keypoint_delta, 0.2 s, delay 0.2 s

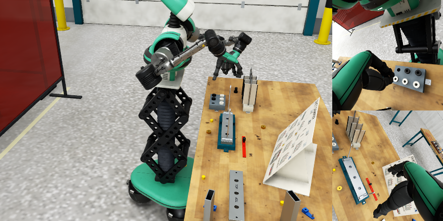R 273 630 1464, -2 100 0, 90 2 44, 96, tips 15 -12 123, 21 106 124, 4 106 125, -13 107 122, -28 104 102. L 360 802 1925, -1 100 1, 86 1 50, 0, tips 15 -41 124, 23 -50 125, 6 -50 126, -10 -41 61, -21 -40 55. Base. Camera 1012, 0 49 87, 100 0 0

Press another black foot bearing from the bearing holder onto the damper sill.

R500500500t500500500i500500500m500500500r500500500l500500500 L481517496527501519472501481t500520500i500479500m500477500r500502503l500501504 B500500500
